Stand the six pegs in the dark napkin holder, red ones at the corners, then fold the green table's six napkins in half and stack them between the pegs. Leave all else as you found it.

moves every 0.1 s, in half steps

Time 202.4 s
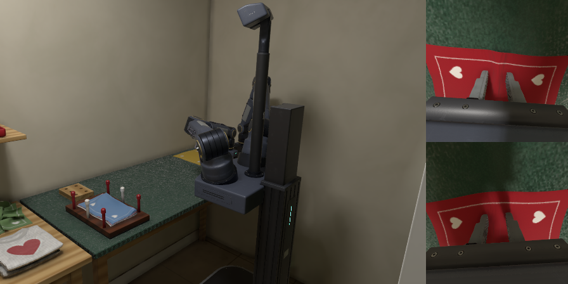C517 R552677733500600500577500436026e570546708 L527677702500600500423500564026e480597642

hold
hold
R499502497
R499502497500500500494 L501504498500500500495
hold
R502504497 L502504497500502500497
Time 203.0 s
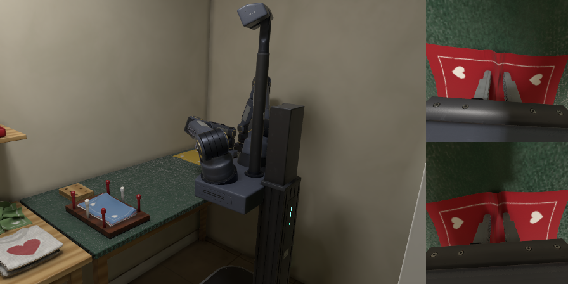C517 R552677733500600500577500436021e570546708 L527677702500600500423500564019e480597642

hold
R502502497500500500494 L500504496500500500496
hold
hold
R499504497
R499504497500500500495 L499504497500500500495
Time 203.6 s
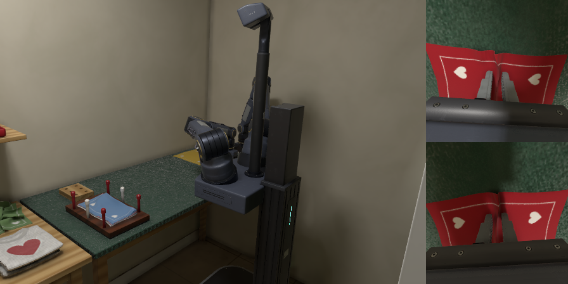C517 R552677733500600500577500436015e570546708 L527677702500600500423500564015e480597642

R499502497
L499504497500500500497
hold
R502504497500500500497 L500506496500500500497
R502502497500500500497
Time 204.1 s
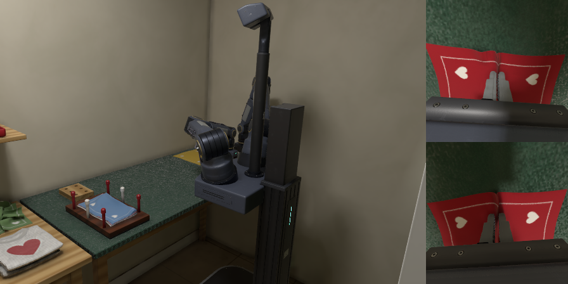C517 R552677733500600500577500436007e570546708 L527677702500600500423500564002e480597642

R502502497500500500497 L502504497500500500505
hold
R502504497 L502504497500500500495
hold
hold
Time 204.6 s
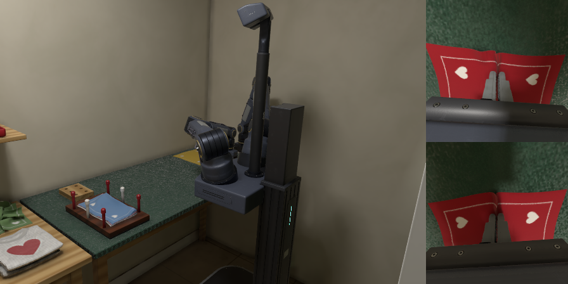C517 R552677733500600500577500436002e570546708 L527677702500600500423500564003e480597642

hold
R502502497
hold
hold
hold
R502504497
hold
hold
L500506496
R502502497
L500504496
hold
R502504497
hold
hold
R502502497
hold
L502506497
R502504497
L500504496
hold
hold
R502502497
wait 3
R502504497
hold
hold
R502502497 L502506497
hold
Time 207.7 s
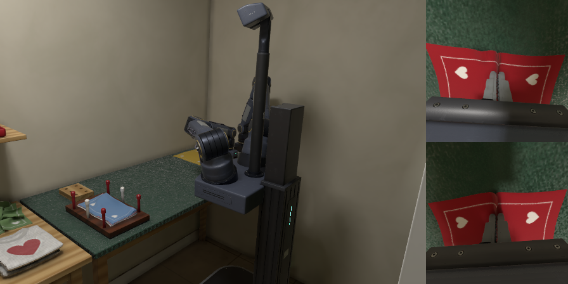C517 R552677733500600500577500436002e570546708 L527677702500600500423500564002e480597642

hold
R502504497 L500504496
hold
hold
hold
R502502497
hold
hold
R502504497
hold
hold
R502502497 L502506497
hold
hold
R502504497 L500504496
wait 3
R502502497
hold
hold
R502494497 L502496497
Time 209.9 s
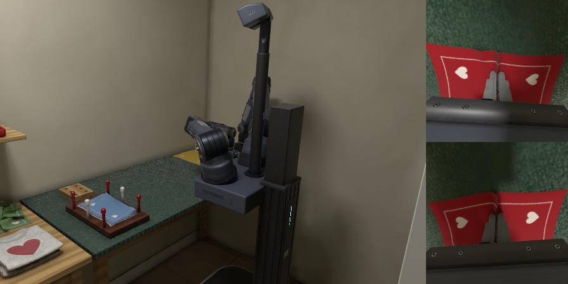C517 R552677733500600500577500436002e570546708 L527677702500600500423500564002e480597642

R502484497 L502486497
R499470497 L502470497500502500500
R499458497 L500458496
R499450497 L499452497
R500446496 L499448497
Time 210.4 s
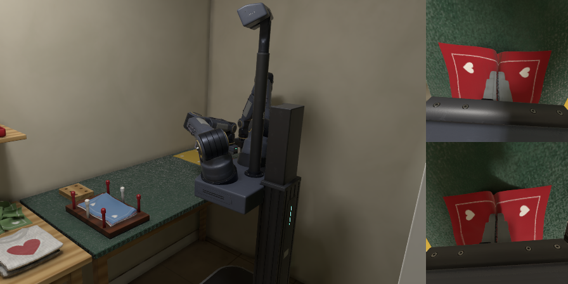C517 R552668732500600500577500436002e572540703 L527668702500600500423500564002e479592642

R500446496 L501446498497500501500
R501446498 L502444497
R500444500 L501442498e501478498
R499442497 L499442497
R498440496 L498442496
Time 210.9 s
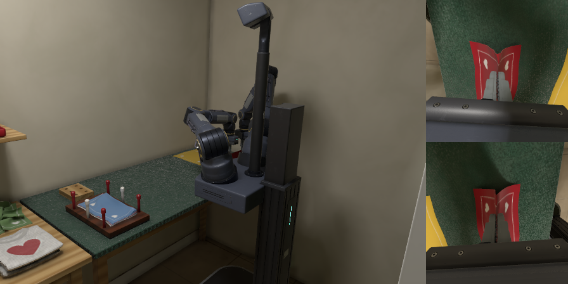C517 R552654732500600500577500436002e576531694 L527654702500600499423501564002e479585641

R494440491500498500500 L496440491
R477444476500496500500 L481444474502496501500
R455450458500492500500 L463450454500492500500e444468473
R433456440500490500500 L445456433500488500500e422466459
R421460430500488500500 L436458421500488500500e412466448
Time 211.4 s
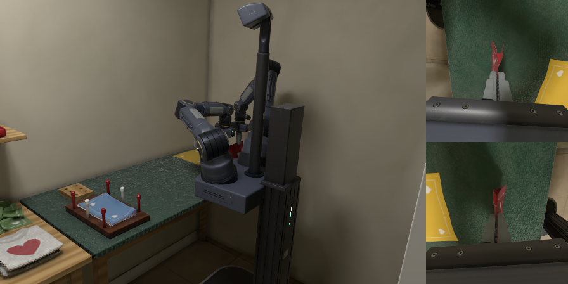C517 R542641723500600500580500441002e576524683 L518641692500600500420500559002e468576635

R419462426500486500500 L432460416500486500500e415462440
R416462427500486500500 L431460413498486499500e418466435
R415460424500486500500 L431460413497486501500e422466428
R417462425500486500500 L432462416497486501500e431468425
R415462424499486502500 L432460416500486500500e434468417
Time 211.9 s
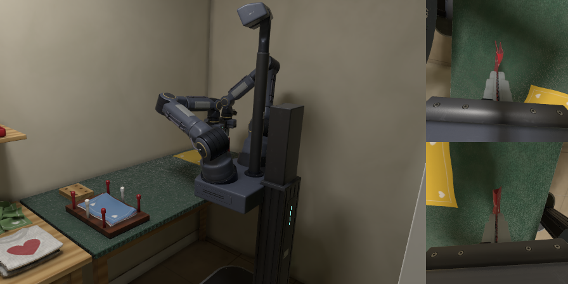C517 R523632707500600501587500450002e574521678 L503632673500600500414500551002e448567618

R415462424499486502500 L431460413500484500500e438468410
R417466428500482500500 L440466418498482499500e450470413
R419470434500478500500 L447470423497478501500e459470414
R421478445497470501500 L459478430497470501500e470472423
R424484451497464501500 L472484436500464500500e478474433
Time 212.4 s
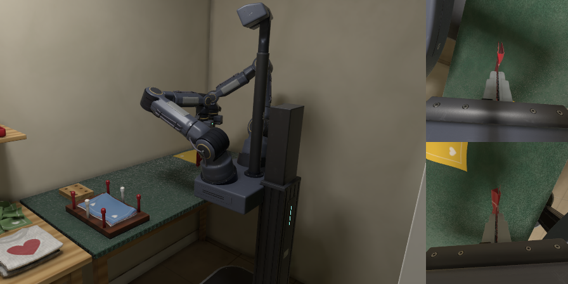C517 R502624690500600500594500466002e566522680 L488624653500600500406500534002e436559596

R425490454500460500500 L478490440500460500500e485474437
R426490452502460501500 L481488444500460500500e489474437
R427492450499460502500 L481490444500460500500e494476438
R425490449499460502500 L481490446498460499500
R427490448500460500500 L482490449498460499500
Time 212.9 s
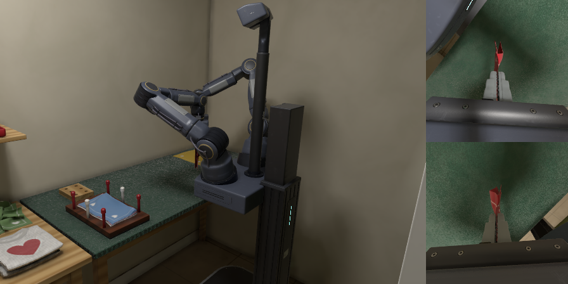C517 R481621677500600500600500505002e551526685 L482621637500600499400500496002e433552579

R428490446500460500500 L481488451500460500500
R427490443500460500500 L482490453500460500500
R425490442499460502500 L481490455499460502500e507478439
R425490439499460502500 L480490457499460502500e510480442
R429490440502460501500 L480488460500460500500e513480440
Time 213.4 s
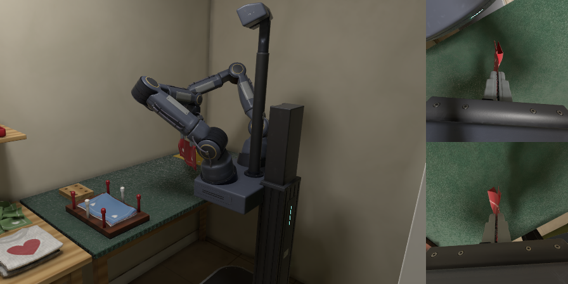C517 R461619662501600500592500540002e533532685 L477619626499600500408499461002e436545563

R431490436502460501500 L479488461500460500500
R432490435500460500500 L478490463500460500500
R431490432499460502500 L477490465500460500500
R433490433499462502500 L476490466500462500500
R442492441499466502500 L480490471500466500500e523486455
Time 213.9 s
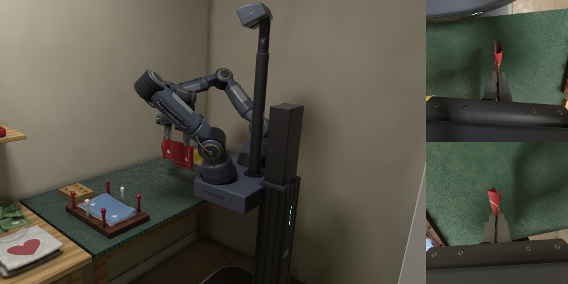C517 R444617645501600500573500568002e514540678 L471616617500600500427500432002e442539548

R453492450500472500500 L483492478500472500500
R466494463500478500500 L486494484499478502500
R481496474501486503500 L490496489499484502500
R491498488501492503500
hold
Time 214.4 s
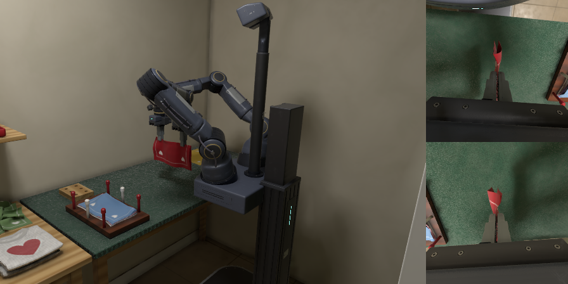C517 R437616638500600500562500578002e506544672 L468615614500600499438499422002e446536542

hold
hold
hold
hold
R503498502 L506500501
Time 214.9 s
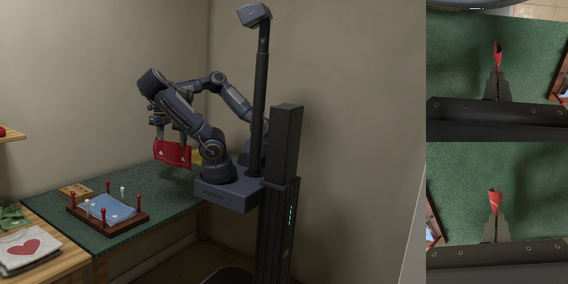C517 R437616638500600500562500578002e506544672 L468615614500600499437499422002e446536542

R505498503
hold
hold
R503498499
hold
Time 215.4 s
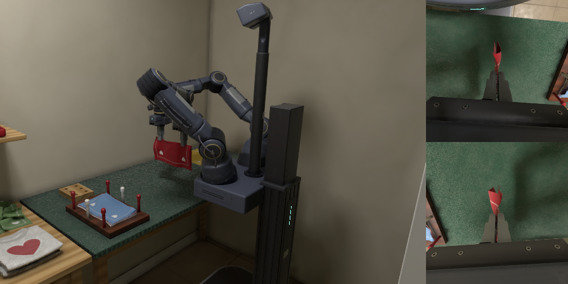C517 R437616638500600500562500578002e506544673 L468616614500600499437499422002e446536543

hold
hold
hold
hold
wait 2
B500503500
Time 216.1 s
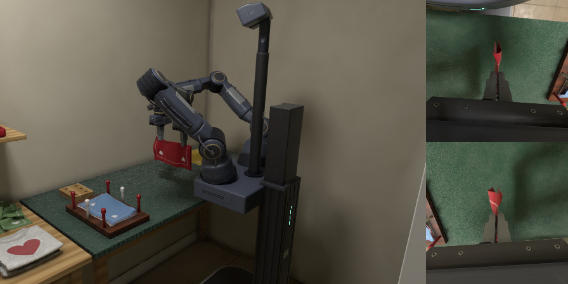C517 R437616638500600500562500578002e506544672 L468616614500600499437499422002e446536543

B500510500
B500522500
L499498497 B500535500
B500546500
B500555500
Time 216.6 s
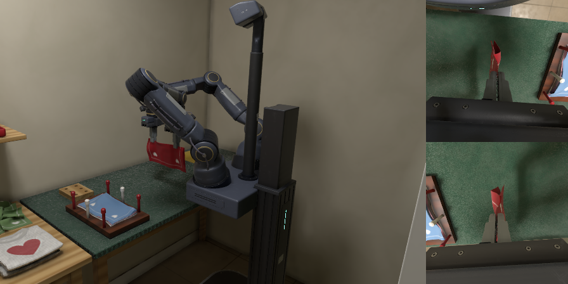C517 R428616626500600500562500578002e499544662 L459615602499600499437499422002e438536532

B500562500
B501567500
B501569500
B500571500
B500568501
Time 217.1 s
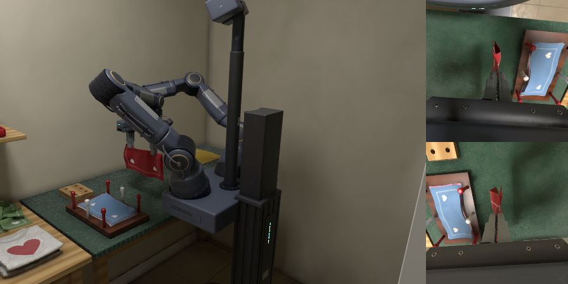C517 R406616599500600500562500578002e478544636 L437615575500600499437499422002e417536506

B500565501
B500558500
B500549500
B500537500
B500526500
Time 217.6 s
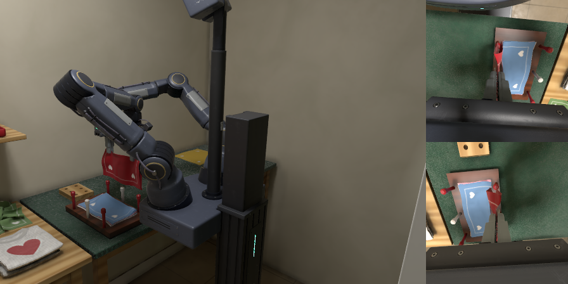C517 R391616579500600501562499578002e461543614 L422615554500600500437499422002e401536485

B500515500
hold
hold
hold
hold
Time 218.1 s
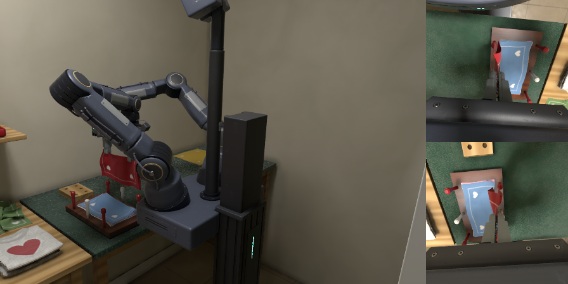C517 R389616577500600500562500578002e459544611 L421615553499600499437499422002e398536481

hold
hold
hold
hold
hold
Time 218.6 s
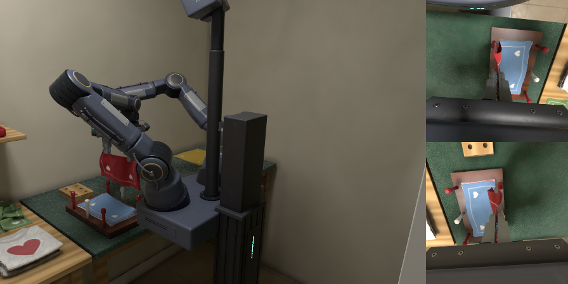C517 R389616577500600500562500578002e458544611 L420615553500600499437499422002e398536481

hold
hold
hold
hold
hold
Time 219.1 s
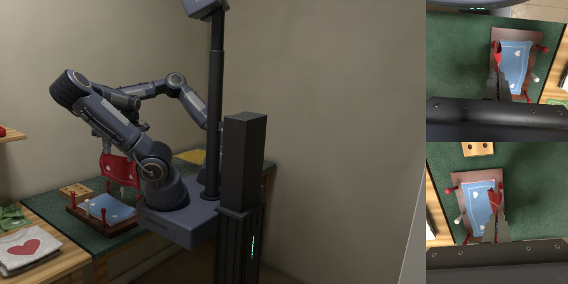C517 R389616577500600500562500578002e459544611 L420615553500600499437499422002e398536481

hold
hold
hold
R493498489 L493500489
R481500477 L482502475
R467502458 L468502457
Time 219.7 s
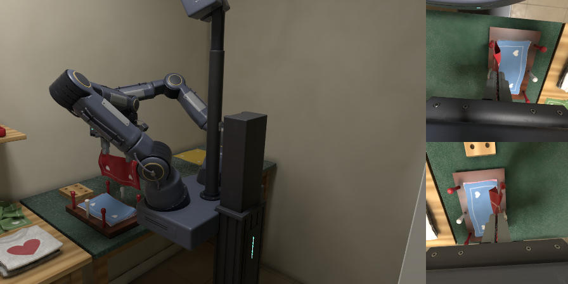C517 R387616575500600500562500578002e457545609 L419616551500600499437499422002e400536478

R457504448 L458504446e520510433
R451506439 L452508437e517522423
R450512441 L450514436
R459526452 L460526447
R470540465499500502500 L472540462500498500500
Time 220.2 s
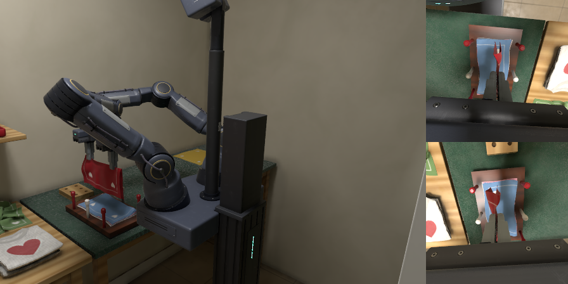C517 R375619561501600500562499578002e445553595 L407619536500600500437500422002e404541461

R480550476 L482552475
R484554481 L487554480
R488550481 L488550481e483524490
R488546481 L488546481e484526488
R489536484 L490538482
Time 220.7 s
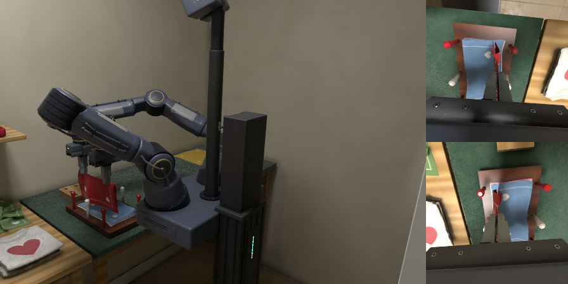C517 R371632555500600500562500578002e440562590 L402632530500600500438500421002e401547457

R491532485 L491530485
R494520491 L495520490
R497514493 L497514493
L500506496
hold
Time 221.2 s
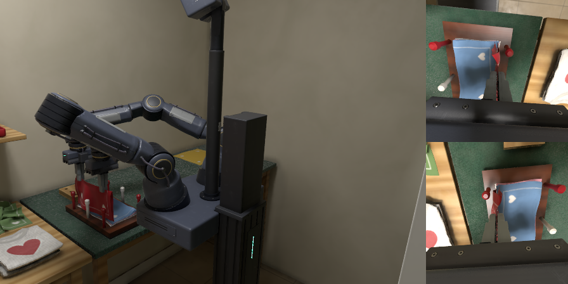C517 R368638552500600500562500578002e438566587 L400638528500600500438500422002e400549456

hold
hold
hold
hold
hold
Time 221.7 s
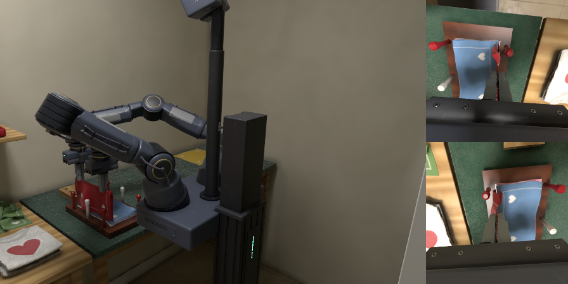C517 R368638552500600500562500578002e438566587 L400638527500600500438500421002e401549455

hold
R502500501 L503500499
R502506501 L503506499
R502514501 L502514501
R504520505498500503500 L505520503496500502500
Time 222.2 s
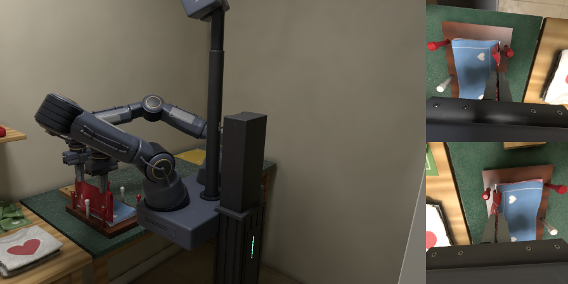C517 R368639552500600500562500578002e438567587 L400639527500600500438500421002e400550456

R508524510493500507500 L509524508491502506500
R513526517488500512500 L515526514488500512500
R516526519484500514500 L519526519485500512500e449514572
R520524521483500513500 L521526523483500513500e443520585
R521524523482500515500 L521524523482500515500e446524596
